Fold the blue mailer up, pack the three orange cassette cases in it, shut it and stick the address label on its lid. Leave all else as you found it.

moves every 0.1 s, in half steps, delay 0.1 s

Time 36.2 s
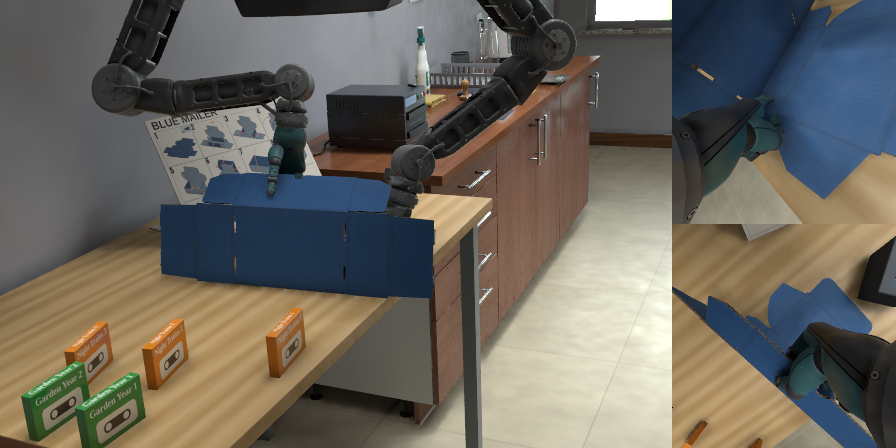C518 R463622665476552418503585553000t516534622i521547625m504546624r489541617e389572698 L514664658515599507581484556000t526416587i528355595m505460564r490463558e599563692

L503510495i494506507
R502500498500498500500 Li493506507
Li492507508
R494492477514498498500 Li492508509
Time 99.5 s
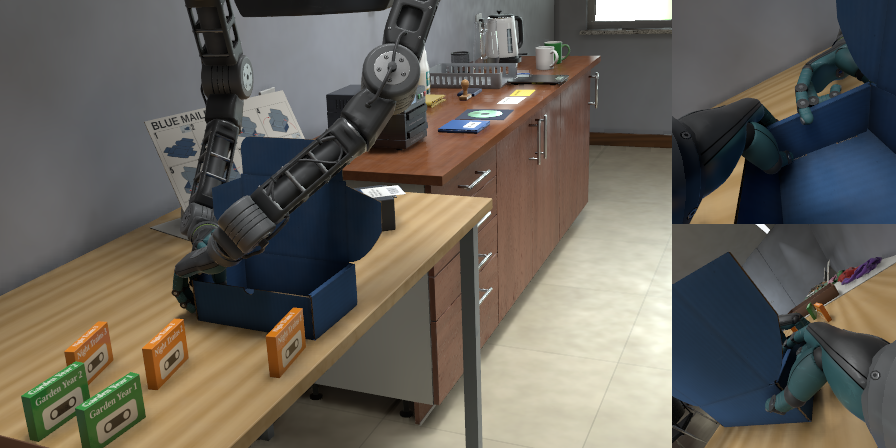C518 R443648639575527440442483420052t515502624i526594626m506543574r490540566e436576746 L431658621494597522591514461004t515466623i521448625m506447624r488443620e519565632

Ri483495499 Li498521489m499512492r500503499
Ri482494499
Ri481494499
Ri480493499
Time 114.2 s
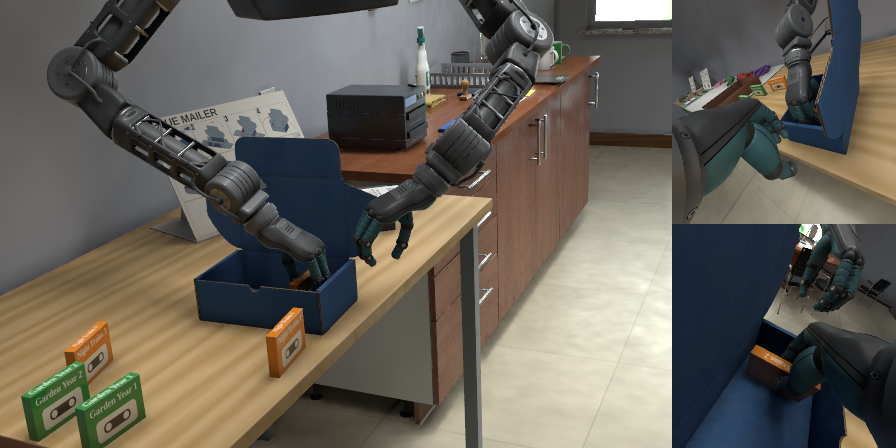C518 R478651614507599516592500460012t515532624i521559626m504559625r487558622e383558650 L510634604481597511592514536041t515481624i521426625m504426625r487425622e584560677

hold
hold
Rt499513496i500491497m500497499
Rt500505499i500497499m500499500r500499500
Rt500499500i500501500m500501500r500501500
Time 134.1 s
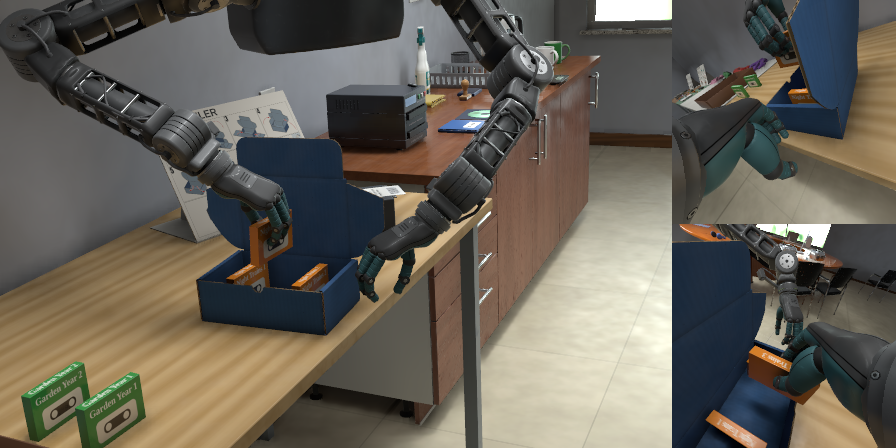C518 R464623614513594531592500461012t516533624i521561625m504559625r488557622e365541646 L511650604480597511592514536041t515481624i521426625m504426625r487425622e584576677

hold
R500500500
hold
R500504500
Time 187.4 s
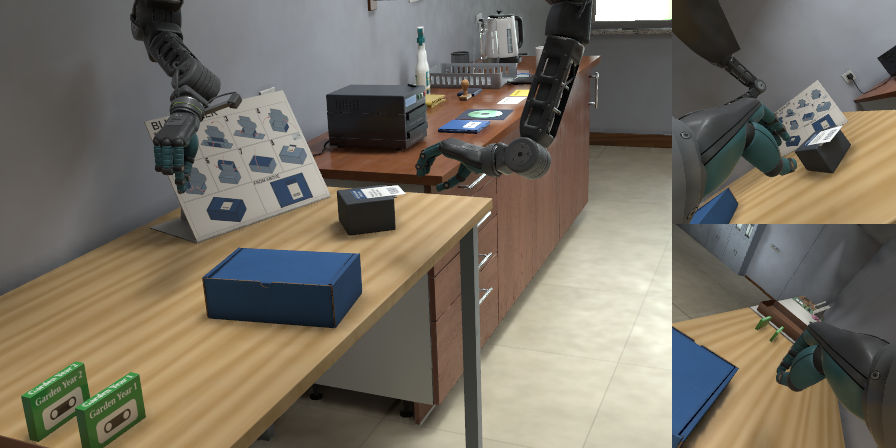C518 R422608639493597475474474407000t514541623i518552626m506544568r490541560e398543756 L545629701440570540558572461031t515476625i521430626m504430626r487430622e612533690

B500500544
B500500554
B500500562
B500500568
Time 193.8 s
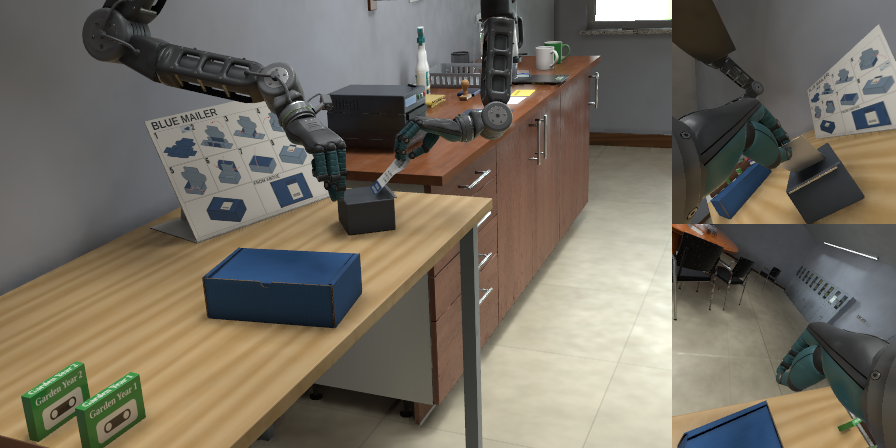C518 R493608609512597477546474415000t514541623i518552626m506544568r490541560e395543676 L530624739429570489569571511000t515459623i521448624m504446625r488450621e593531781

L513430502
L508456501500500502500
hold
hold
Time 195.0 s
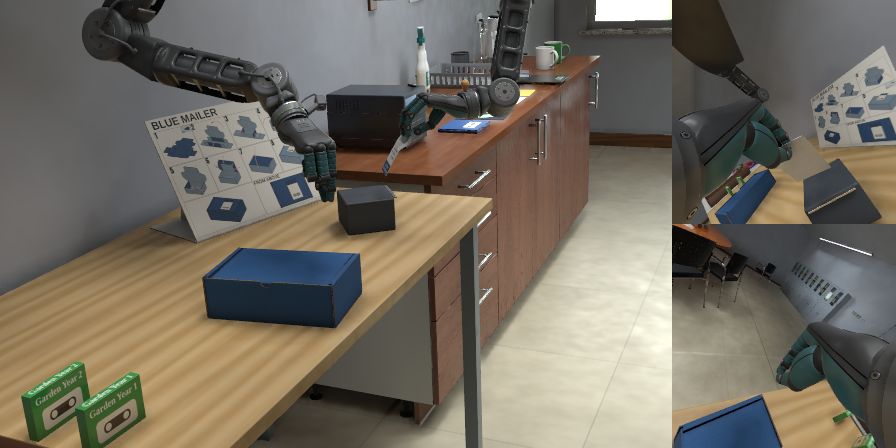C518 R488608609511597477541474413000t514541623i518552626m506544568r490541560e393543680 L534612737428569492569572508000t515459623i521448624m504446625r488450621e604520779

B500499461
B501499456
B502499451
B501499445
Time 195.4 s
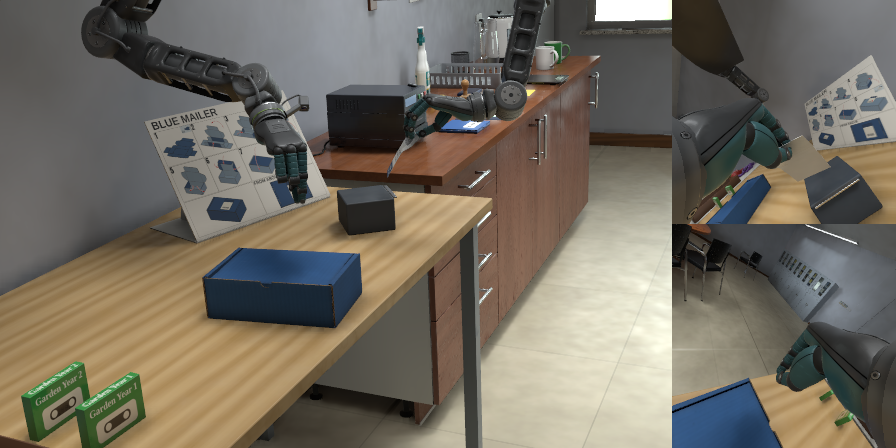C518 R475608610508597476530474408000t514541623i518552626m506544568r490541560e390543691 L536612731428569501569572499000t515459623i521448624m504446625r488450621e611520766

B501499440
B501499436
B502498433
B502498429
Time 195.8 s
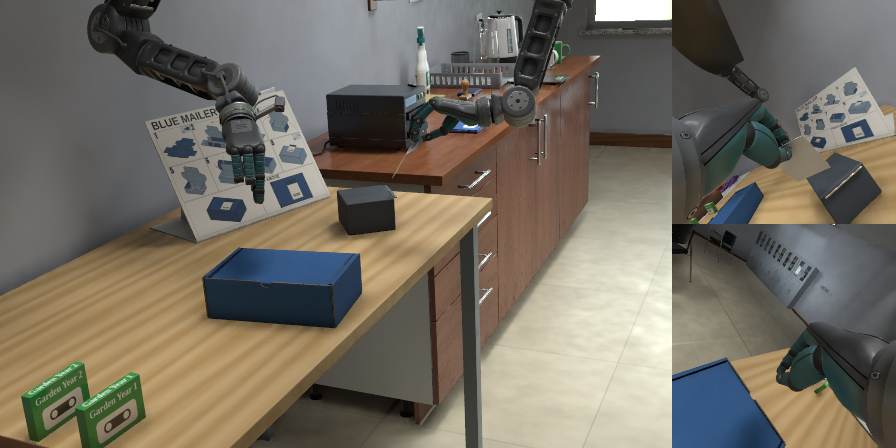C518 R457608615504597474513474404000t514541623i518552626m506544568r490541560e388543710 L539612722430570514568572486000t515459623i521448624m504446625r488450621e618520744

B502499426
B503499423
B503498420
B503498418
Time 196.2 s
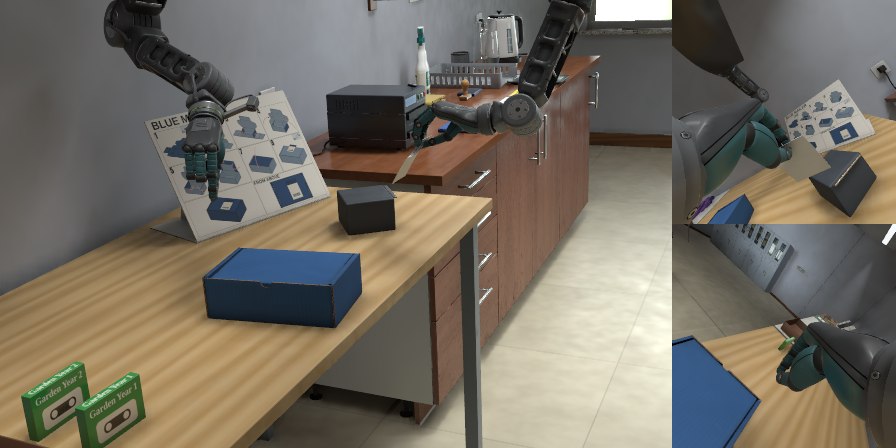C518 R436608624498597474491474404000t514541623i518552626m506544568r490541560e390543732 L540612711435570530563572471000t515459623i521448624m504446625r488450621e622520715

Ri500498499 B503499416
B503500415
B503500415
B503499415
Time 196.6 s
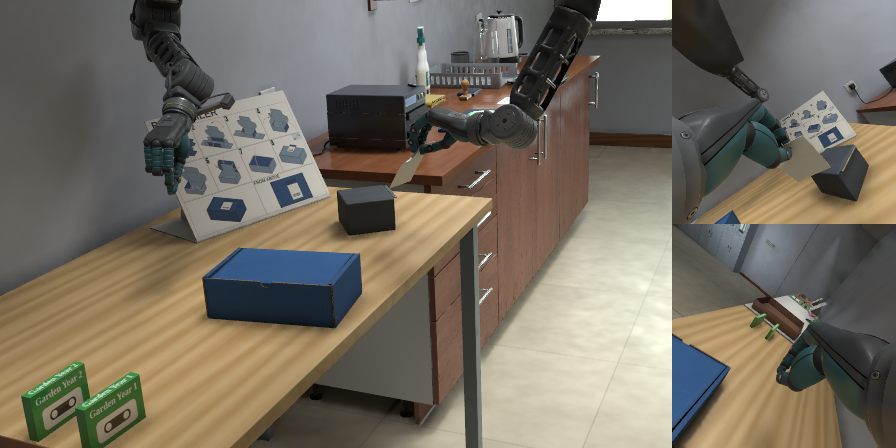C518 R415608641492597476467474409000t514541623i518553626m506544568r490541560e398543756 L538612698444569545554572456000t515459623i521448624m504446625r488450621e619520681

B503499415
B503500415
Ri500497499 B503500417
B503500418
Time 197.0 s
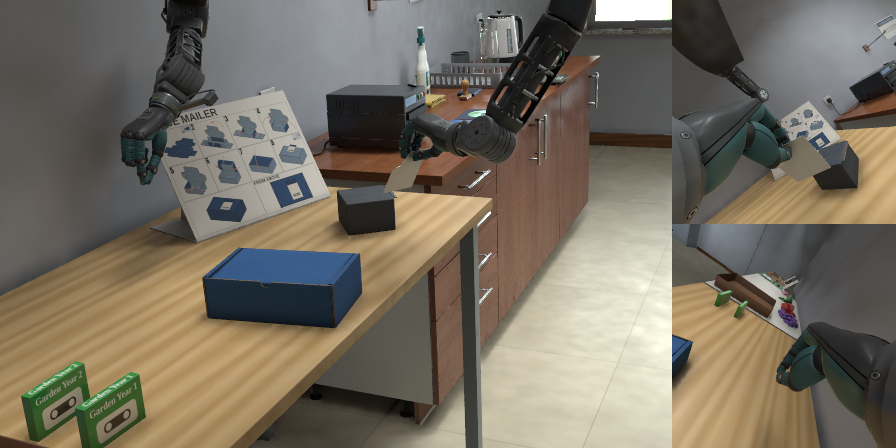C518 R400608662486597479445474421000t514541623i518553626m506544568r490541560e413543777 L534612685458569558541572444000t515459623i521448624m504446625r488450621e607520649

B503501420
B503501423
B503501426
B502501429
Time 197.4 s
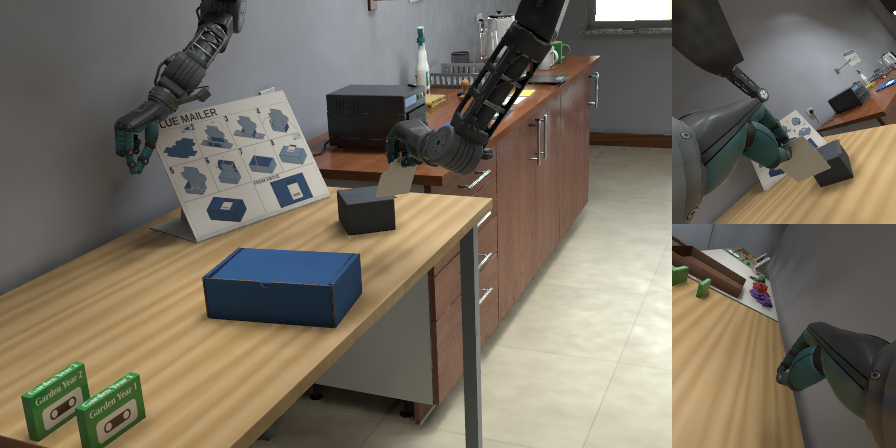C518 R391608683481597483428474436000t514541623i517553625m506544568r490541560e432543793 L527612675473569567526572436000t515459623i521448624m504446625r488450621e589520621

B502500433
B502500437
B501501441
B501501446
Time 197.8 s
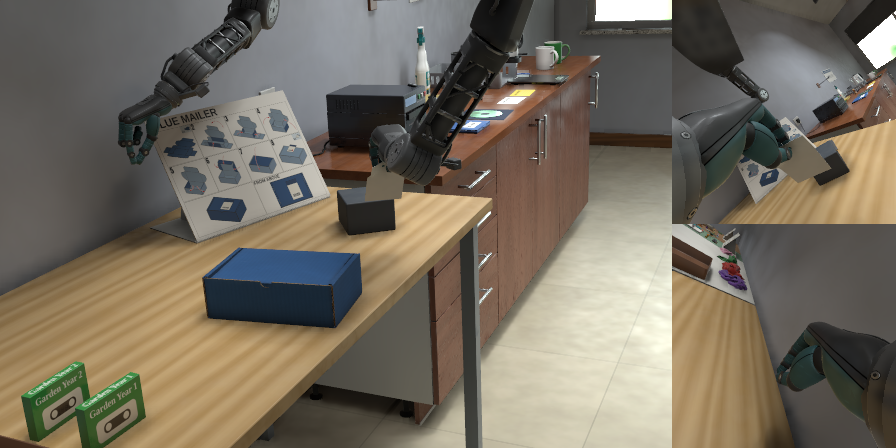C518 R388607703478597487416474452000t514541623i517553625m506544568r490541560e450543803 L519612668486569571513572432000t515459623i521448624m504446625r488450621e569520603

B501501451
B501501456
B501501462
B501501468
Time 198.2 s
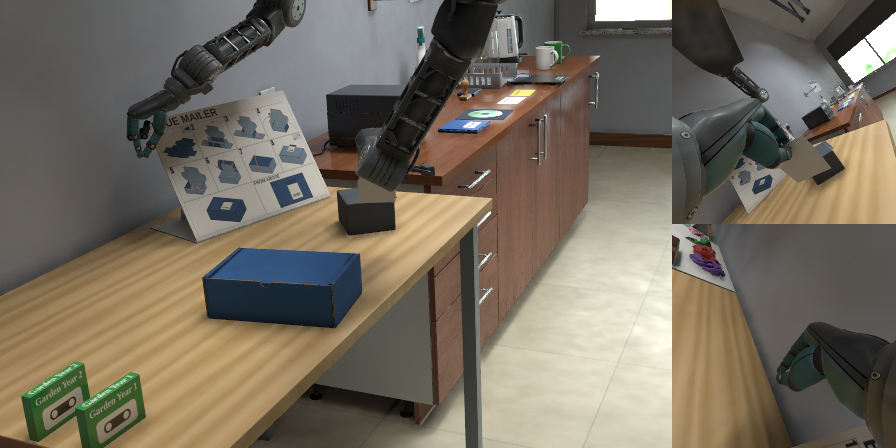C518 R389608717476597490410474464000t514541623i517553625m506544568r490541560e466543807 L514612664497569572503572431000t515459623i521448624m504446625r488450621e553520591

Lt499494498m500501500 B501500473
B500500479
B500500486
B500500492
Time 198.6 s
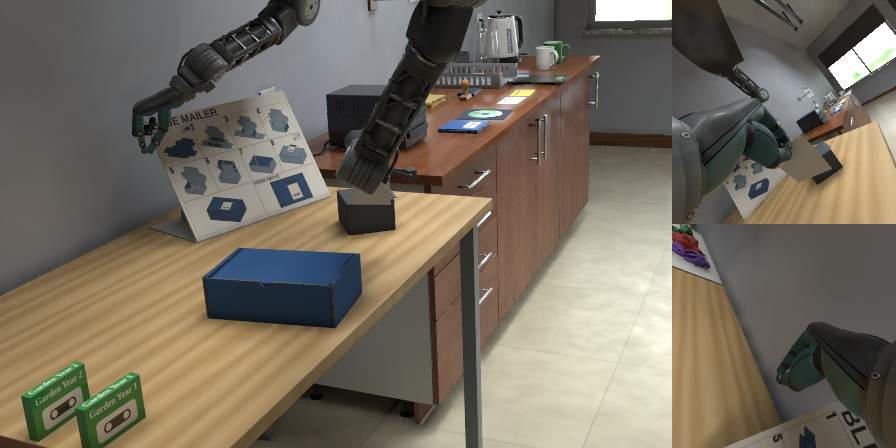C518 R390608725475597492408474471000t514541623i517553625m506544568r490541560e474543809 L510612662502569572498572431000t515459623i521448624m504446625r488450621e543520586

hold
hold
hold
hold
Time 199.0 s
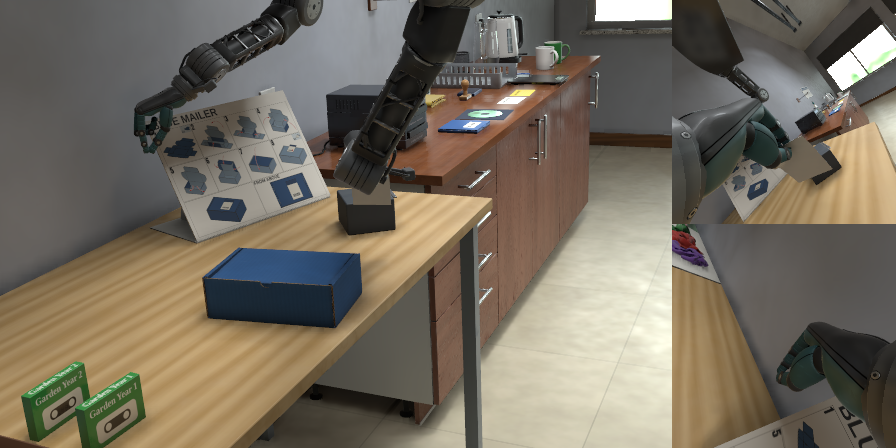C518 R391608726475597492408474472000t514541623i517553625m506544568r490541560e476543809 L510612662503569572497572431000t515459623i521448624m504446625r488450621e541520586

hold
L470484469492510501500
L439470437486518502500
L419474420486520502500
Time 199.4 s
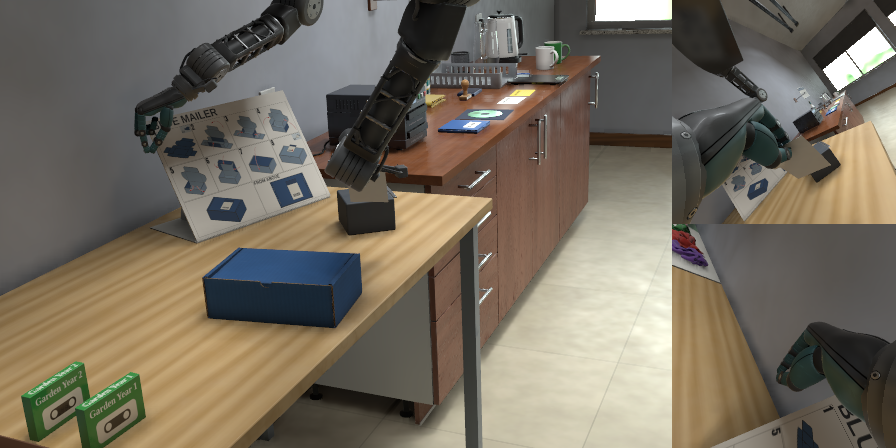C518 R391608726475597492407474472000t514541623i517553625m506544568r490541560e476543809 L506610657505572569493569428000t515459623i521448624m504446625r488450621e540519584

L422488422488516502500
L422500422488514502500
L421504420490514502500i500505498m500503499
L421508420490516502500
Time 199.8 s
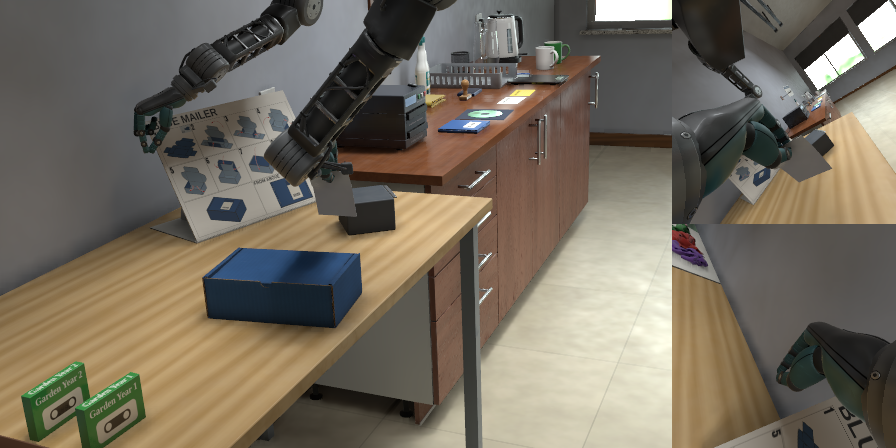C518 R391608726475597492408474472000t514541623i517553625m506544568r490541560e476543809 L487608637513579560482562423000t515459623i521448624m504446625r488450621e528519577

L422514422488516502500e447532499
L424528426488514502500e440538506
L434536434490512502500
L461524462
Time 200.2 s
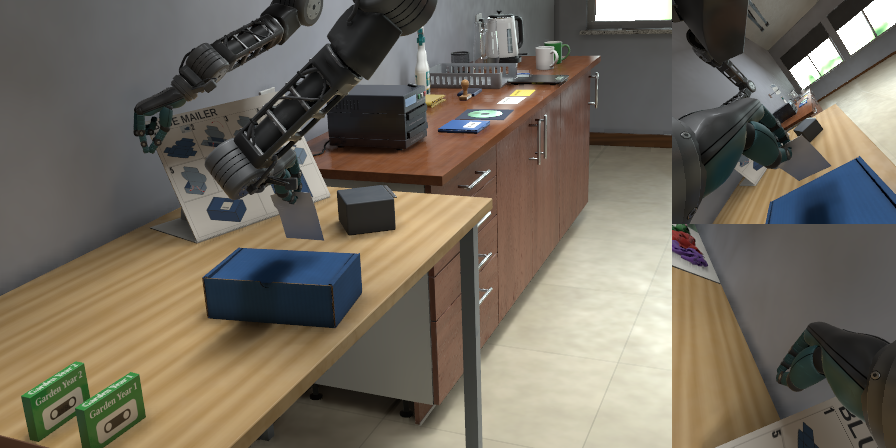C518 R391608726475597492408474472000t514541623i517553625m506544568r490541560e476543809 L473613622517583553474556421000t515459623i521448624m504446625r488450621e519525578

L486510488
hold
hold
L504520497
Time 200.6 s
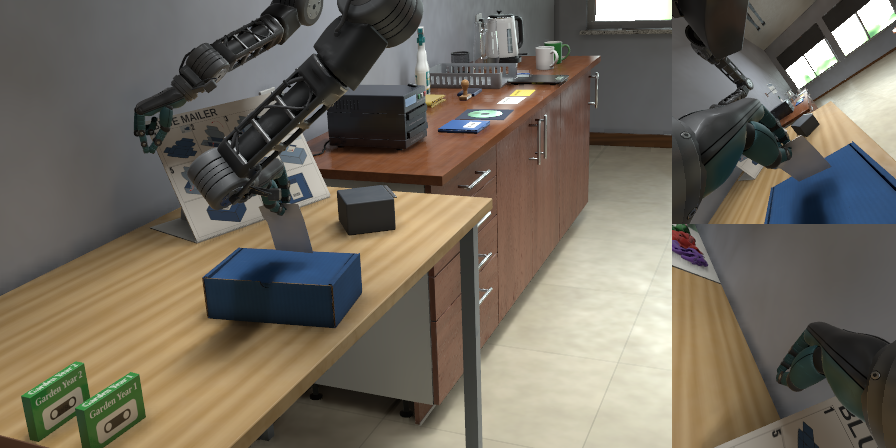C518 R391608726475597492408474472000t514541623i517553625m506544568r490541560e476543809 L469615619518584552473555421000t515459623i521448624m504446625r488450621e514529580

L505538493502498502500
L503546493
L500546490502498500500
L498546486t502492498
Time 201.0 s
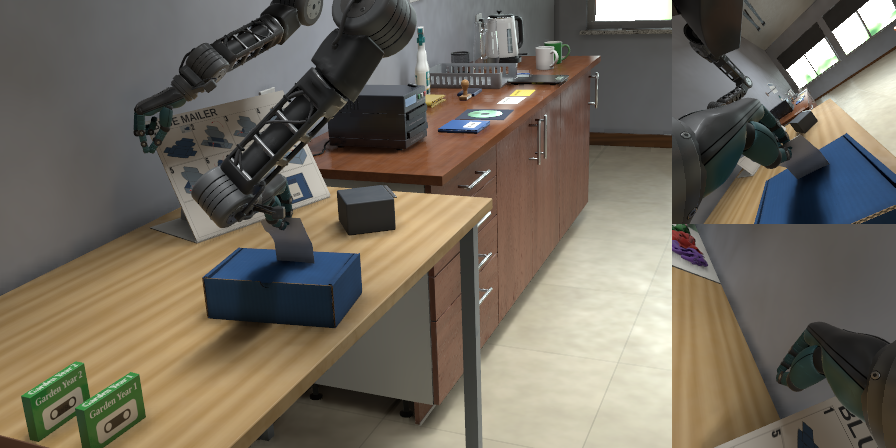C518 R390608726475597492408474472000t514541623i517553625m506544568r490541560e476543809 L470623618517583553473556422000t514459623i521448624m504447625r488450621e512533582

L494544487498500500500
L494544487494500503500
L496542490489500504500
L499536494479500506500
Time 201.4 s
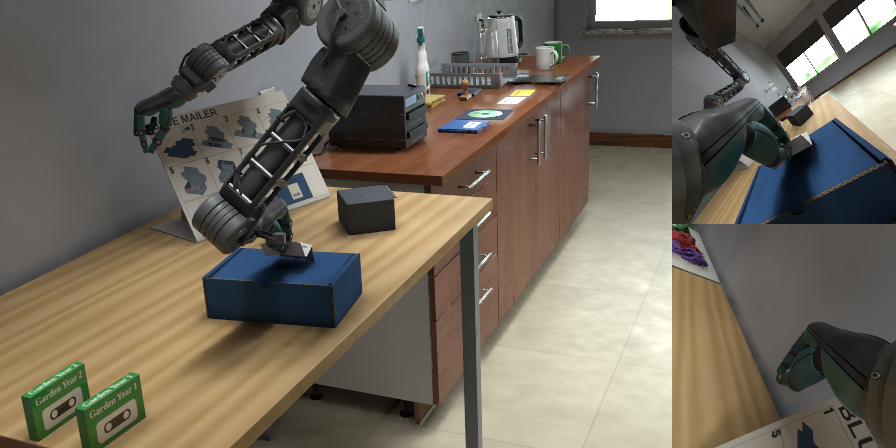C518 R391608726475597492408474472000t514541623i517553625m506544568r490541560e476543809 L469633615516585551473553420000t515459624i521448624m504446625r488450621e505539588

L502528500471500509500
L505514503462500513500t502490497i499505499m500503499
L504502510454500514500
L506498511450500517500t501491497i499506498
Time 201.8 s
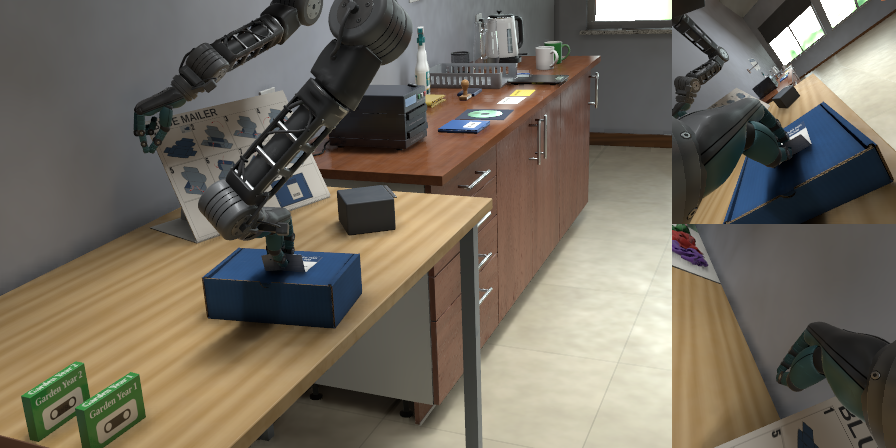C518 R391608726475597492408474472000t514541623i517553625m506544568r490541560e476543809 L469638615510595530469531410000t515459624i521448625m504446625r488449621e511536585

L504498513454498516500i500507497m501504498e535452468
L504498510473498511500
L500498502490500504500t501490497i500507498
Lm500503499
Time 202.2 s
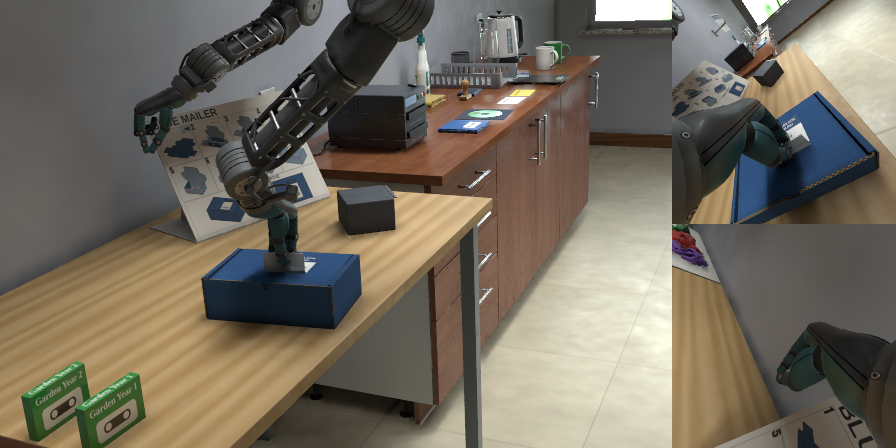C518 R391608726475597492408474472000t514541623i517553625m506544568r490541560e476543809 L469637616500600503468503405000t515459624i521448625m504447625r488450621e518527579

hold
L500500500t501492497i499505498m500502499
L500500500496500503500t500497499i500502499m500501499
L500500502492500503500t500501500i500499500m500499500r500499500
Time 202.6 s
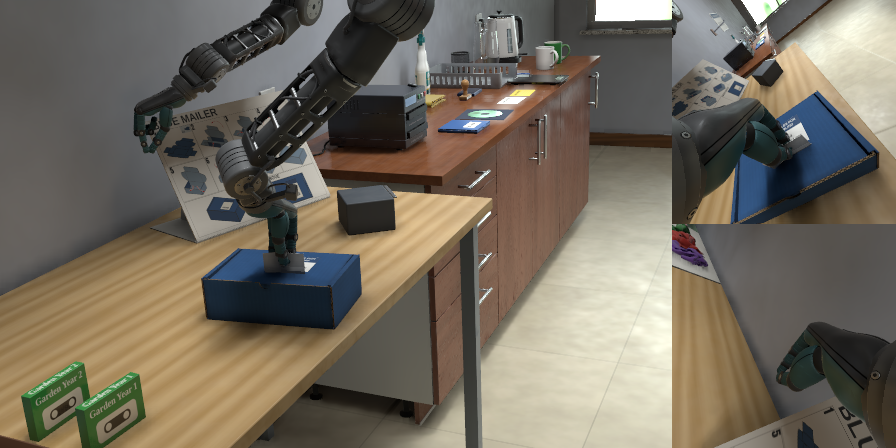C518 R391608726475597492408474472000t514541623i517553625m506544568r490541560e476543809 L469637615500600503468503405000t515459624i521448625m504447625r488450621e518527579

L500498502492500501500t500503500i500497500m500497500r500496500
L500498502490500502500t500505500i500495500m500495500r500494500
L500500502490500504500t500518500i500482500m500484500r500483501
L503500504490500504500t500534499i500472500m500478500r500472501
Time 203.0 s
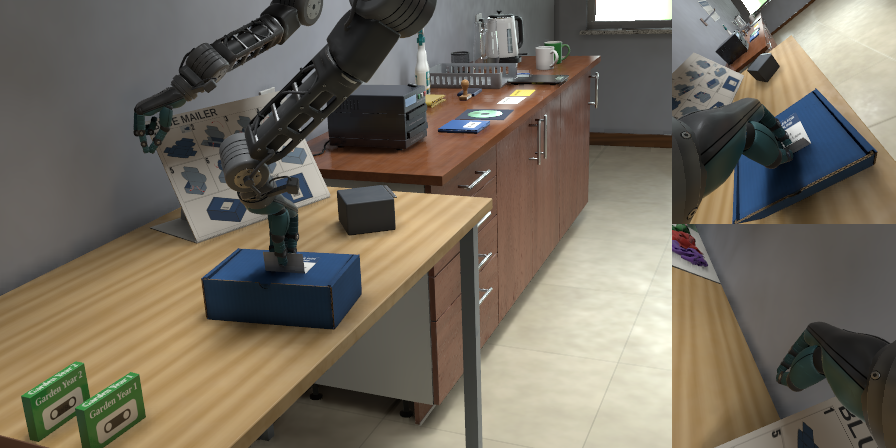C518 R390608726475597492408474472000t514541623i517553625m506544568r490541560e476543809 L469637616498600496468496405004t515463624i521444625m504443625r488445621e519526579

L504498501482500499500t501548496i500465500m500467501r500466501
L506498501477502496500t502551492i500467500m500464500r500470501
L504510501483502497500t501529495r500480500
L502520500t501504500m500486499r500486499
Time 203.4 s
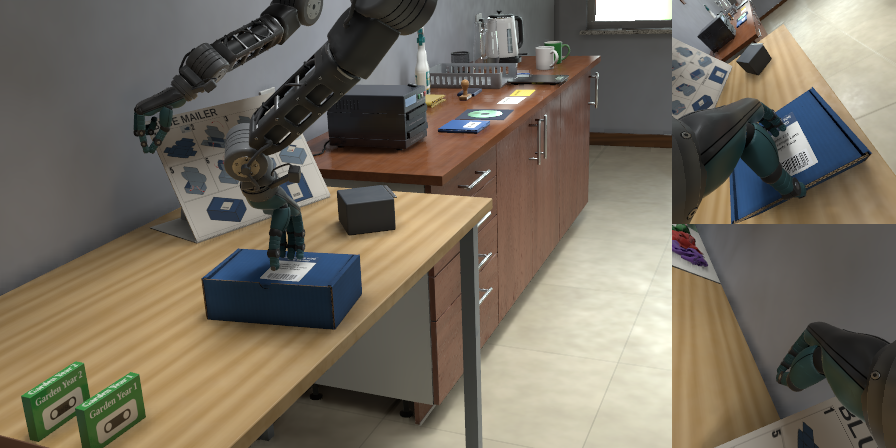C518 R391608726475597492408474472000t514541623i517553625m506544568r490541560e476543809 L470638615499598482467483407096t516520619i521400626m504400626r488405623e519526578

L500516500t499491504i500496499r500491499
L502510498m499495501
L501496492t499495502
L499482482m499495501
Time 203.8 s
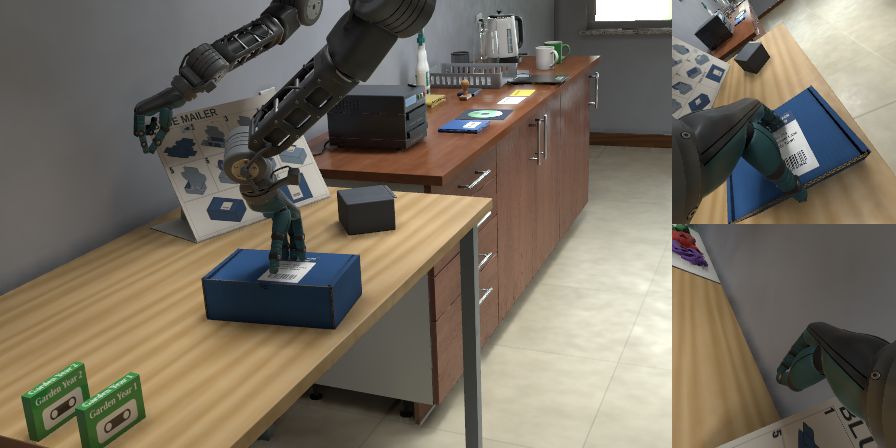C518 R391608726475597492408474472000t514541623i517553625m506544568r490541560e476543809 L470638615499599483467484407096t515512623i521396625m504398625r488396622e519526579

L497484468
L495498458m500501500
L495516472
L498526490
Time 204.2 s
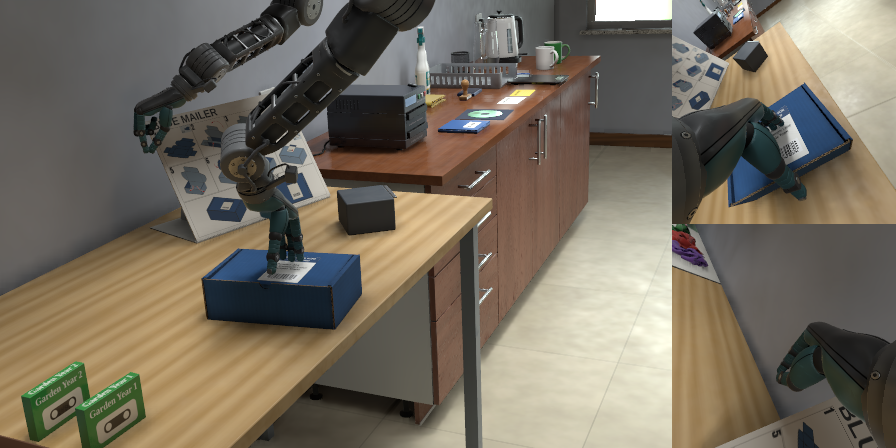C518 R390608726475597492408474472000t514541623i517553625m506544568r490541560e476543809 L469637608499598482467483407096t515511624i521396625m504395626r488396622e519523577

L500520500
L500510498
L499496496
L498482490
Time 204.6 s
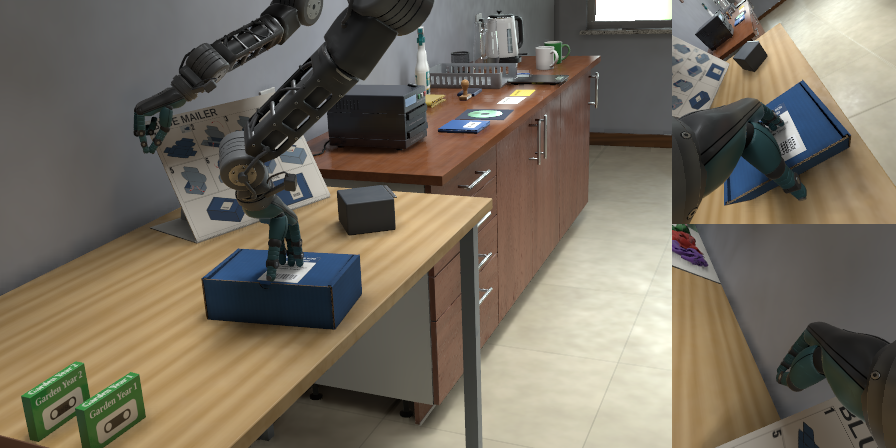C518 R391608726475597492408474472000t514541623i517553625m506544568r490541560e476543809 L469638608499599484467484407096t515511624i521396625m504396625r488396622e518525578

L492482477
L488490464
L486502464
L489510473
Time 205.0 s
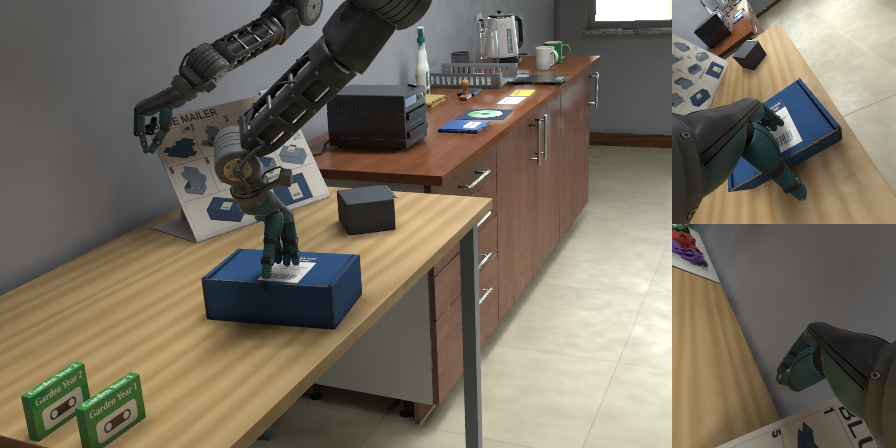C518 R390608726475597492408474472000t514541623i517553625m506544568r490541560e476543809 L467636602499598482467483407096t515511624i521396625m504396626r488396622e518523576

L496518487
L499522494
L500516500
hold
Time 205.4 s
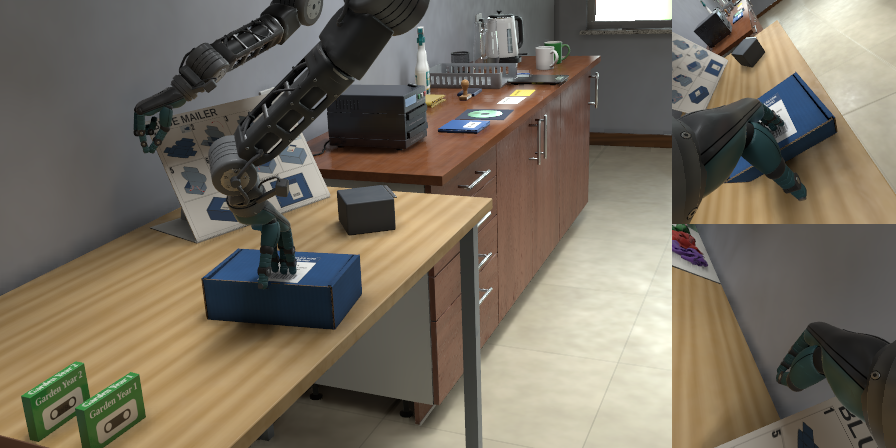C518 R391608726475597492408474472000t514541623i517553625m506544568r490541560e476543809 L466639599499599483467484407096t515511624i521396625m504395625r488396622e516525577

hold
hold
Rt500498500i500502500r500500501 L500484500
Rt500481502i499519503m500500503r500500503 L500460500
